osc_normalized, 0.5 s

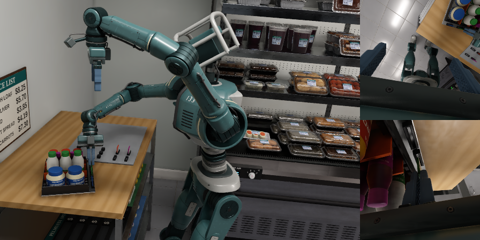R 482 -168 73, 0 51 -86, -100 2 1, 3. L 481 124 520, 0 0 -100, 0 -100 0, 110. Base. Camera 573 1338 850, -29 -89 -35, -96 28 7

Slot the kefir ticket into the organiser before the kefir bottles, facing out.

[-0.002, 0.002, -0.029, 0.008, -0.021, 0.003, 1.00, 0.000, 0.000, 0.000, 0.000, 0.000, 0.000, -1.00, 0.000, 0.000, 0.000]
